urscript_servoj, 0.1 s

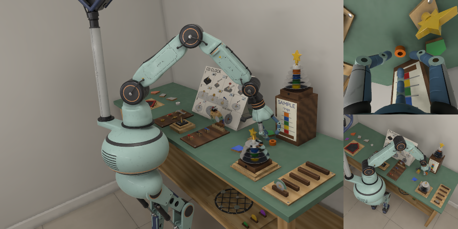R joints 57 44 95 17 21 -73, 310 -520 48, 16 -25 -95, 99 7 15, 46, tips 0 -31 147, 27 15 146, -26 15 146. Torso joints 278. Base. Camera -850 -1127 742, 62 68 -39, 68 -71 -15
servoj([0.9960, 0.7613, 1.6496, 0.2924, 0.3665, -1.2817])
rq_move(173)
set_thumb([0.000, -0.031, 0.147])
set_index([0.027, 0.015, 0.146])
set_middle([-0.026, 0.015, 0.146])
set_torso([0.278])
set_base([0.000, 0.000, 0.0000])

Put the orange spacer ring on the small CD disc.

servoj([0.9937, 0.7993, 1.6302, 0.3044, 0.3497, -1.2937])
set_index([0.027, 0.016, 0.146])
set_middle([-0.027, 0.015, 0.146])
set_base([0.000, 0.000, 0.0001])
